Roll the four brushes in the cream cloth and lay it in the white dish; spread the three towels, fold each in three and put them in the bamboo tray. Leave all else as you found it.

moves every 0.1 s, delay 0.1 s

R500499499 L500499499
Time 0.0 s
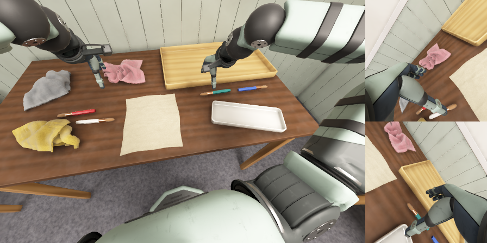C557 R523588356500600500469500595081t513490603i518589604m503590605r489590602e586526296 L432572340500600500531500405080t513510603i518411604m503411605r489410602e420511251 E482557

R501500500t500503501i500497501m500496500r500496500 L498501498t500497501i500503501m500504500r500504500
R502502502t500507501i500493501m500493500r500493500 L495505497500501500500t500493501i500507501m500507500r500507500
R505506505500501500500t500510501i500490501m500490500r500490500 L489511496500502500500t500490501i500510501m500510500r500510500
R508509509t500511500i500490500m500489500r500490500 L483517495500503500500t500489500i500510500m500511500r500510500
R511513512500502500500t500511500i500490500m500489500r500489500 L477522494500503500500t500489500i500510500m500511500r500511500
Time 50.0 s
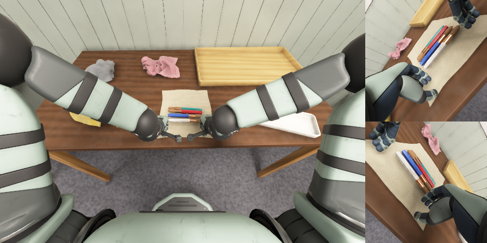C555 R520624324500600500494500600026t513520604i517559605m503559605r490558603e565525291 L479624323500600500494500400024t513478604i517442606m503441605r489441602e442518286 E500555

R500507501t500502500 L500506500
Rt500506499i500496500m500498500
R500500499t500501500i500499500m500499500
Rt500498500
Rt500496501
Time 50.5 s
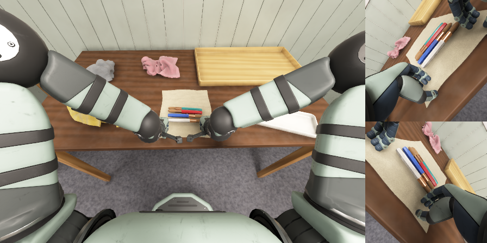C555 R520627324500600500494500600019t513525604i517556605m503557605r490558603e564528294 L479626323500600500495500400025t513479605i517442605m503441605r489441602e444520288 E500555

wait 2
R500500499 L500500499
R500501499 L500501499
R500502499 L500502499
R500502499 L500502499
R499502499 L500502499
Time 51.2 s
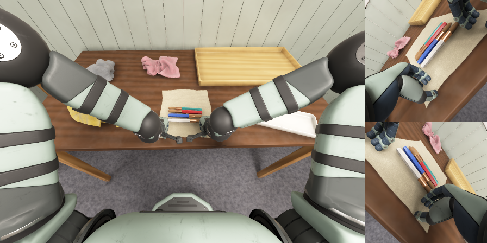C555 R520627324500600500494500600023t513522605i517557605m503557605r490558603e564528294 L479627323500600500495500400025t513479605i517442605m503441605r489441602e444521288 E500555

R499502499 L500502499
R500502499 L500502499
R500502499 L500503499
R500503499
hold
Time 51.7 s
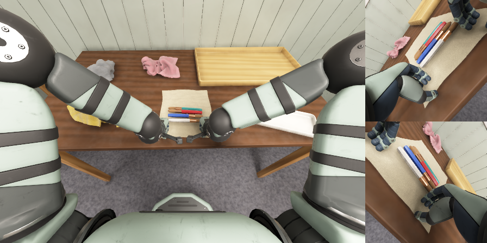C555 R520629325500600500494500600023t513522605i517557605m503557605r490558603e563529295 L479628323501600500495500400025t513480605i517442605m503442605r489441602e445522289 E500555

L500502499
Ri501500500
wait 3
Rt500504500i500497500m500497500r500496500 Lt500495499i500502500m500503500r500504500
R500502500t500505500i500496500m500495500r500494500 L500502500t500494499i500504500m500505500r500505500
R500502501i500496500r500494500 L500502501t500494500r500505500
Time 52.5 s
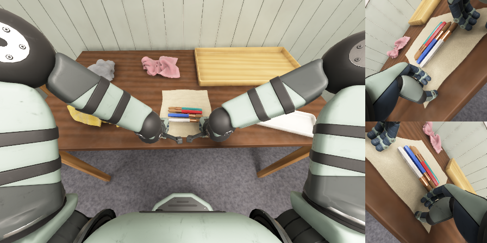C555 R520629325500600500494500600021t512522605i518556605m503556605r490556603e563529295 L479628324501600500495500400022t513478604i517443605m503443605r489443602e445522290 E500555

R501502502t501506500i500495500m500495500r500494499 L499502501i500504500m500504500r500505500
R501502502t501506500i500495500m500495500r500494500 L499502500t500497500i500504500m500504500r500505500
R500501502t500506500i500495500m500495500r500494500 L499502501t500496500m500504500r500505500
R500502502t500506500i500495500m500495500r500495500 L500502502t500495500i500504500m500504500r500505500
R500502502t500506500i500495500m500495500r500494500 L500502502t500495499i500504500m500504500r500505500
